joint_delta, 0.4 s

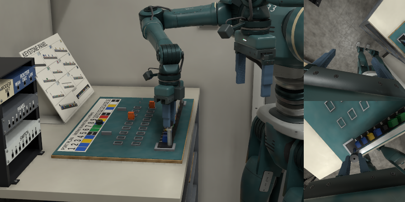R joints 85 28 -101 113 -100 79 132, 372 -65 979, 1 1 -100, -71 -70 -1, 24. L joints -9 110 28 134 117 -89 50, 292 297 1181, 0 0 -100, 0 -100 0, 110. Torso joints 501. Base. Camera 837 1287 1487, -28 -91 -30, -96 30 -2

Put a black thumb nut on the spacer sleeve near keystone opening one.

R498499499499498499501476 B500500500
